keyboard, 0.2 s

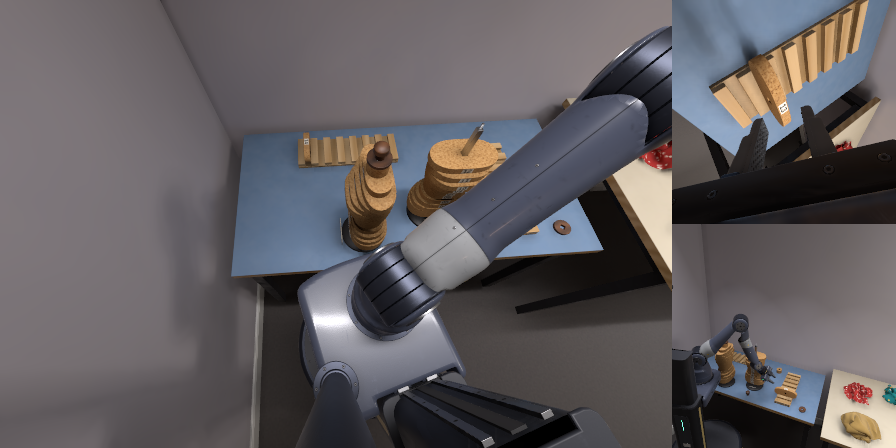R 521 695 406, 45 77 46, -14 -45 88, 39. Base. Camera 876, 0 91 42, 100 0 0

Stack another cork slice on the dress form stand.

> d24 f12 w14 k8 e1 j2
